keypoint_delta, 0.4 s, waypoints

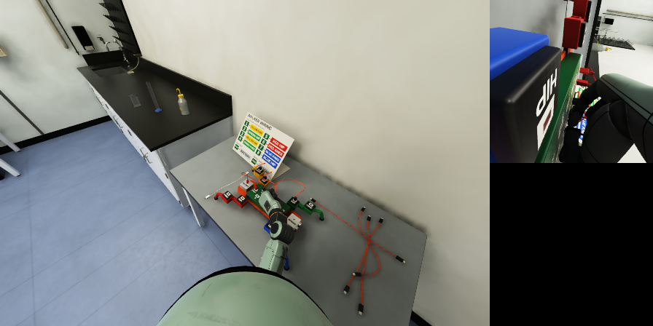R 156 716 492, 52 47 71, -77 -10 63, 0, tips 22 42 128, 26 68 131, 8 54 76, -13 52 67. Base. Head 0 44. Camera 807, 0 69 72, 100 0 0

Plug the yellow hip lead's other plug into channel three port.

R500498499504500497497499503t507515493i501486492m500500500r500500500 B500500500
